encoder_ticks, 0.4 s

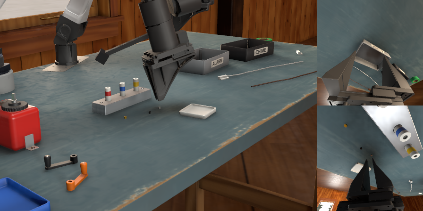R joints 34 36 76 53 95 1, 435 -62 833, 26 7 -96, -52 85 -8, 14. L joints 1 26 73 82 92 2, 399 297 920, -1 4 -100, -1 100 4, 75. Camera 680 -1021 1136, -24 92 -31, 97 24 -1
2438,2458,2918,2649,3129,2062,14,2064,2341,2882,2979,3099,2070,75

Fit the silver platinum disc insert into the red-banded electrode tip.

2426,2468,2937,2618,3090,2058,14,2064,2341,2882,2979,3099,2070,75
